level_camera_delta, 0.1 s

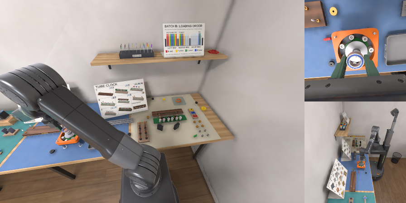R -578 583 386, 0 100 0, 99 0 14, 40. Base. Head -9 41. Camera 723, 0 66 75, 100 0 0

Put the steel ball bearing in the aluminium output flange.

R503518501500501500490 B500500500
